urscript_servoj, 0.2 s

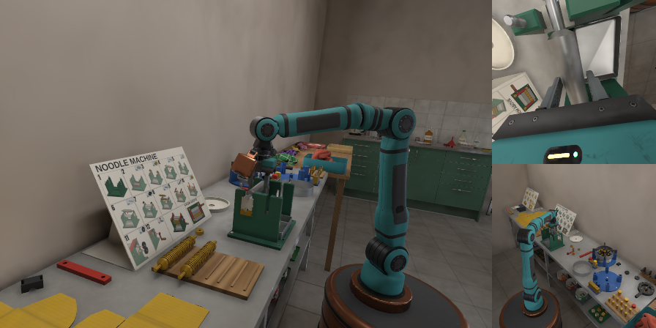R joints -33 4 96 0 79 -53, 600 348 148, 0 0 -100, -100 7 0, 46. Base. Camera 363 1311 455, 28 -94 -21, -95 -30 8
servoj([-0.5722, 0.0776, 1.6751, 0.0017, 1.3849, -0.9319])
rq_move(147)
set_base([0.000, 0.000, 0.0000])

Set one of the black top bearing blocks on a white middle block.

servoj([-0.5712, 0.0732, 1.6390, 0.0018, 1.4255, -0.9328])
